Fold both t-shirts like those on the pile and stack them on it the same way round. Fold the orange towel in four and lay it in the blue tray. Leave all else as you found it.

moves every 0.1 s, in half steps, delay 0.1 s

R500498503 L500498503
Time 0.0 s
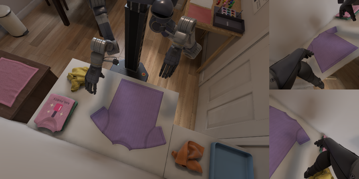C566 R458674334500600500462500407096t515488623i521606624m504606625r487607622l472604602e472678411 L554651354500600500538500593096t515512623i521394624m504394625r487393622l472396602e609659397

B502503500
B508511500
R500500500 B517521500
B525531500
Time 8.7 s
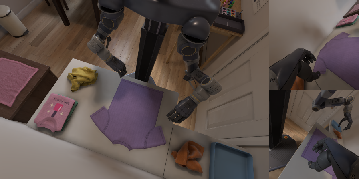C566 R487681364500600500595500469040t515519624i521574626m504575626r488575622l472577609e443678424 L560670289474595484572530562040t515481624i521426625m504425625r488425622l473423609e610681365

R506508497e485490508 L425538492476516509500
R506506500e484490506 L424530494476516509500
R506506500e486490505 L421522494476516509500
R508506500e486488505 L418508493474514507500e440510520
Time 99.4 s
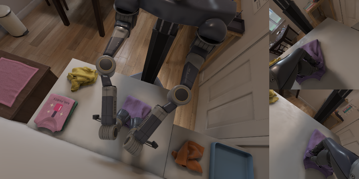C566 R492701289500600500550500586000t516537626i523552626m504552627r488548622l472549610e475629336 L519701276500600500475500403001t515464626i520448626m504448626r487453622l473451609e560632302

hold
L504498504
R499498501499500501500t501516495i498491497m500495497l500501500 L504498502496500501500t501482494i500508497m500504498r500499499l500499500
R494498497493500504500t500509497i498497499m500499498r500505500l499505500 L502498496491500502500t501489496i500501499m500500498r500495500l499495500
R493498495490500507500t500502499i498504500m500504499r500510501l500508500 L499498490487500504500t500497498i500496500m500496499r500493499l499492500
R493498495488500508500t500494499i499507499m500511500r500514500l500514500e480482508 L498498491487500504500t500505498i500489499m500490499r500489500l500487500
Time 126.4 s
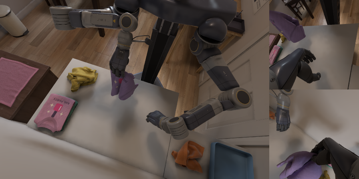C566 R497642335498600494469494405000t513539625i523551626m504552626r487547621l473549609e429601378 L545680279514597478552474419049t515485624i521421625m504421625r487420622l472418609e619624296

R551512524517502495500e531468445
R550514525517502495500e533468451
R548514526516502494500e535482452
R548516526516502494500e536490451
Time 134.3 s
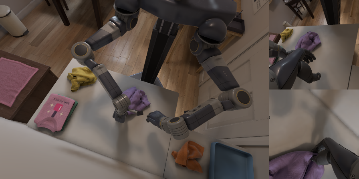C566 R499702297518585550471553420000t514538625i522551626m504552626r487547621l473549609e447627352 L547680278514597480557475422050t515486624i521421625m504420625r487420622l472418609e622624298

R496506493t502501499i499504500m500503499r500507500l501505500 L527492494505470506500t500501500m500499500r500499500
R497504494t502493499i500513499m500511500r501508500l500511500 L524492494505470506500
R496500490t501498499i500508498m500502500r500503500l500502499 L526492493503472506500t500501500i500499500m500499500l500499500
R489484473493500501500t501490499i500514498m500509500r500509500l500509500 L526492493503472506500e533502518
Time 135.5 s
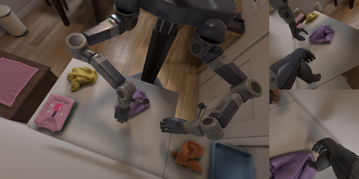C566 R503684295505596526482527405038t515521624i521574625m504574625r488574622l473576610e443615355 L564675274509600497596490474055t515488624i521418625m504418625r487418622l472415609e645628312

R553498546483474499500t500497500i500502500m500502500r500502500l500502500
R557502548486474499500i500501500m500501500
R559504549486474499500i500501500m500501500r500501500
R559504549486474499500r500501500e505510493
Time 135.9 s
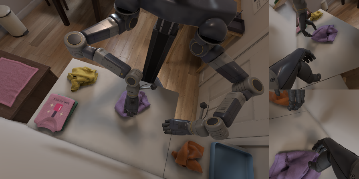C566 R515683305501599515501515401043t515518624i521576625m504576625r487576622l473578610e443617355 L565675274508600498597491479055t515488624i521418625m504418625r487418622l472415609e645628313

R559504549486474499500t500499500i500501500m500501500r500501500l500501500e509508489
R554506551485474498500i500501500m500501500r500501500e510512491
R552510550485474498500
R543524547489478499500
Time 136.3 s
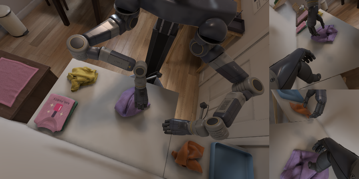C566 R527685315500600503521503402045t515517624i521577625m504577625r487577622l473579610e445620353 L565675274508600498597491479055t515488624i521418625m504418625r487418622l472415609e645628313

R536538543493482498500
R530552535496486498500e514542495
R521562529496490498500e514544498
R511570517496494498500e510546505
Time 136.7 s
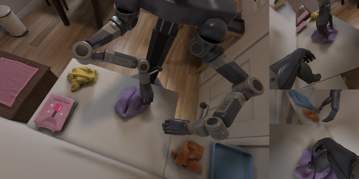C566 R535694323500600498533498406045t515517624i521577625m504577625r487577622l473579610e448629352 L565675274509600498597491478055t515488624i521418625m504418625r487418622l472415609e645628313

R504568507e505544509
R500548503
R499526501500500500500
R499512501
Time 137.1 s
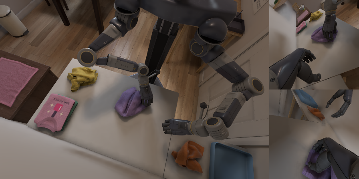C566 R536706324501600497535496406045t515517624i521577625m504577625r487577622l473579610e450636353 L565675274509600498597491478055t515488624i521418625m504418625r487418622l472415609e645628313

hold
Rt501500501
L499500501
hold
Rm500501500
Rt501499500
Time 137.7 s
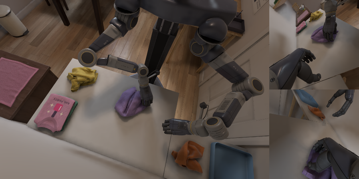C566 R536707324501600497535497406045t514517624i521577625m504577625r487577622l473579610e450636353 L565675274509600498597491478055t515488624i521418625m504418625r487418622l472415609e645628313

L497500503
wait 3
Rt501502500i500499500r500495500l500495500
Rt501507499i500497500m500498500
Rt501511499i500495500m500497500
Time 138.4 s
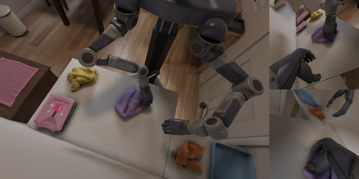C566 R536707324501600497535497406045t515517624i521576625m504577625r487575622l473577610e450636353 L565676274509600498597491478055t515488624i521418625m504418625r487418622l472415609e645628313

Rt501512498i500494499r500497500l500498500
Rt501509499i500494500m500497500r500497500l500497500
R497502503i500496500m500496500r500496500l500496500
Rt500500501m500497500r500496500l500496500
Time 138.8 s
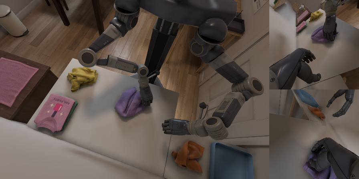C566 R536707324501600496535496407028t516529623i521570625m504573625r488571622l473573610e449636353 L565676274509600498597491478055t515488624i521418625m504418625r487418622l472415609e645628313

Rm500498500r500496500l500496500
Rt500498501r500496500
Rm500499500r500498500
Rt499496501i500501500r500502500l500502500
Rt499495501i500500501r500503500l500503500
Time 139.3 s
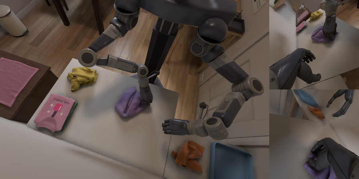C566 R536707324501600496535496406027t515527624i521569625m504570625r487569622l473571610e449636353 L565676274509600498597491478055t515488624i521418625m504418625r487418622l472415609e645628313

Rr500503500l500504500
Rt500500501r500497500l500497500
Rt500506499i500498499m500499500
Rt501511498i500495499m500497500r500496500
Rt501508498i500496499l500498500
Rt501507498i500496499m500497499r500498500
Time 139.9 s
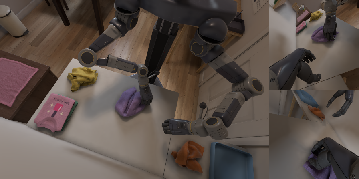C566 R536707324501600496535496406018t516534623i521566625m504568625r488565622l473567610e449636353 L565676274509600498597491478055t515488624i521418625m504418625r487418622l472415609e645628313

Ri500496499m500498500r500498500l500498500
Rt500504499m500498500
hold
Rt500502500i500498500m500498500r500499500l500498500
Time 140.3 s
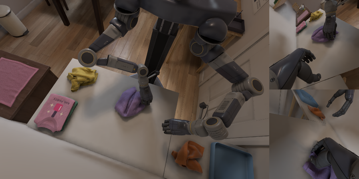C566 R536707324501600497535496406008t516540621i521562624m504565624r488563622l473564610e449636353 L565676274509600498597491478055t515488624i521418625m504418625r487418622l472415609e645628313

Rr500498500
Rt500502500i500498500
Ri500498500m500498500r500498500l500498500
Rt500502500
Rt500502500i500498500m500498500r500498500
Rt500503500i500498500r500498500l499498500
Rt500503499i500497499m500498499r500498500
Rt500503499m500498500r500498500l500498500
Rt500503499i500497499
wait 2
Rr500499500
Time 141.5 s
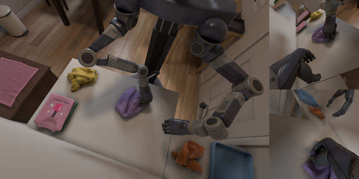C566 R536707324501600496535496406003t516542622i521559625m504561625r487557622l473559610e449636353 L565676274509600498597491478055t515488624i521418625m504418625r487418622l472415609e645628313

Rm500499500
Ri500497500
Rl500499500
Rt500504499i500496499m500498499
R501480501499498499500r500499500
R503444500496496498500
R503416497493494498500e486448494
R500408497490492495500l500499500e482440501
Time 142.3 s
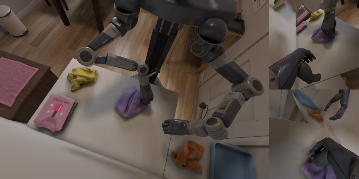C566 R536697324502600494538493408002t516542622i521559625m504560624r487557622l473559610e448630353 L565676274509600498597491478055t515488624i521418625m504418625r487418622l472415609e645628313

R496408496489492494500e475442512
R495408494485488492500e469444523
R493410493483486491500e465446532
R491412490483486491500e464446538
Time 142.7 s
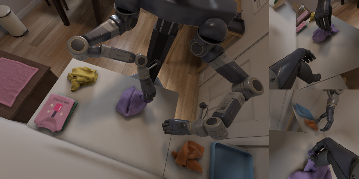C566 R536677321509598484544482412002t516542622i521559625m504560624r487556622l473558610e441618357 L565676274509600498597491478055t515488624i521418625m504418625r487418622l472415609e645628313

R489412485483486491500e465446545
R489412483483486491500e468444548
R489412483485486489500e474444551
R488412484483486491500e475442555
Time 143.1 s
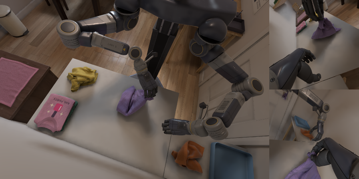C566 R534657317518595474552468420002t516542622i521559625m504560624r487556622l473558610e434605367 L565675274509600498597491478055t515488624i521418625m504418625r487418622l472415609e645628313

R489414485483488491500e478442556
R491412487485488489500e483460553
R491412487486490488500e482492546
R489412488486492488500e483518535
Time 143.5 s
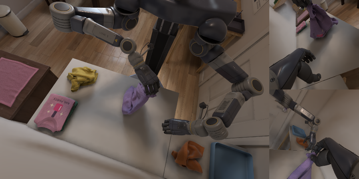C566 R532638313528590465555456430002t516542622i521559625m504560624r487556622l473558610e430597378 L565676274509600498597491478055t515488624i521418625m504418625r487418622l472415609e645628313

R489412488488494490500e483528523
R488412490488494490500e489530515
R489412491488494490500e494520511
R488412492489494488500e495508513
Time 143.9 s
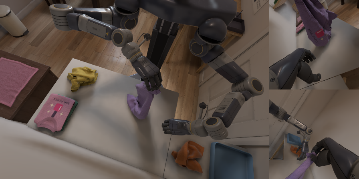C566 R530618310536584459555445437002t516542622i521559625m504560624r487556622l473558610e427602382 L565676274509600498597491478055t515488624i521418625m504418625r487418622l472415609e645628313

R488412492489494488500e497504508
R486412491488494490500e496512501
R486412491488494490500e500514492
R485414492488494490500e502514487
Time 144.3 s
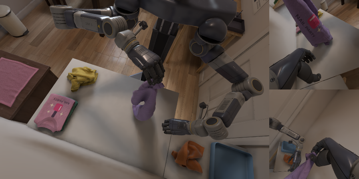C566 R527599308545577454552436444002t516542622i521559625m504560624r487556622l473558610e427603383 L565676274509600498597491478055t515488624i521418625m504418625r487418622l472415609e645628313

R486412494488494490500e505510482
R486412494488494490500e505510479
R485412495489492488500e510506475
R485412495488494490500
